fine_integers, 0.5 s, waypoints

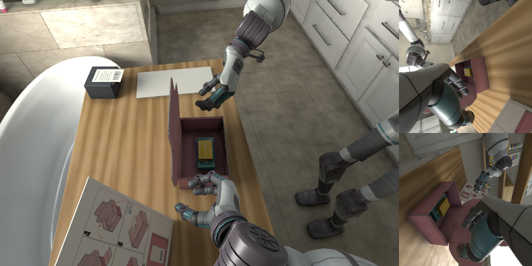R 719 -140 160, 74 -5 -67, 14 99 8, 42, tips 22 27 153, 30 89 155, 6 89 154. L 801 189 174, 69 -44 -57, 65 73 22, 42, tips 21 -27 153, 30 -89 154, 6 -89 155. Base. Camera 798 406 723, -7 -59 -81, -99 14 -2
71866,-14042,16043,2000,22966,241,4232,2160,2664,15305,2993,8928,15468,571,8943,15421,80062,18918,17414,8908,19983,-1701,4203,2137,-2692,15323,3018,-8939,15441,590,-8933,15474,0,0,0

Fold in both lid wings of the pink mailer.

73804,-18294,17620,-4920,20432,257,4245,2170,2641,15307,2996,8946,15471,570,8944,15395,83070,17242,18583,11750,16373,-1450,4200,2131,-2675,15324,3015,-8945,15439,592,-8940,15470,-9,1,1
